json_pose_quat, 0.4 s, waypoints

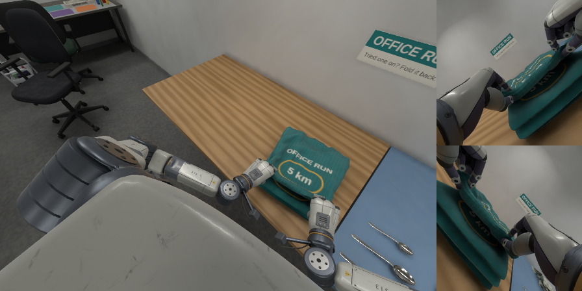R 467 -112 94, 70 -1 -71, 67 35 65, 0, tips 23 42 123, 16 56 125, 7 46 62, -10 43 56, -22 42 51. L 470 66 92, 67 -17 -72, -68 25 -69, 0, tips 13 -39 123, 17 -56 125, 7 -45 62, -10 -43 55, -22 -42 51. Base. Head 39 54. Camera 107 45 690, 46 37 -81, 63 -78 0
{"right": {"position": [0.467, -0.112, 0.094], "rotation": [0.315, 0.529, 0.759, 0.211], "gripper": 0.000, "thumb": [0.023, 0.042, 0.123], "index": [0.016, 0.056, 0.125], "middle": [0.007, 0.046, 0.062], "ring": [-0.010, 0.043, 0.056], "little": [-0.022, 0.042, 0.051]}, "left": {"position": [0.470, 0.066, 0.092], "rotation": [0.240, -0.541, 0.753, -0.288], "gripper": 0.000, "thumb": [0.013, -0.039, 0.123], "index": [0.017, -0.056, 0.125], "middle": [0.007, -0.045, 0.062], "ring": [-0.010, -0.043, 0.055], "little": [-0.022, -0.042, 0.051]}, "base": [0.000, 0.000, 0.000], "head": [0.677, 0.947]}

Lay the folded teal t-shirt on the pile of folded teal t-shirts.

{"right": {"position": [0.452, -0.116, 0.085], "rotation": [0.321, 0.528, 0.753, 0.226], "thumb": [0.020, 0.073, 0.104], "index": [0.024, 0.020, 0.104], "little": [-0.021, 0.041, 0.052]}, "left": {"position": [0.454, 0.062, 0.085], "rotation": [0.252, -0.537, 0.749, -0.296], "thumb": [0.020, -0.074, 0.104], "index": [0.024, -0.021, 0.104], "middle": [0.007, -0.045, 0.063], "ring": [-0.011, -0.042, 0.056], "little": [-0.021, -0.041, 0.051]}}
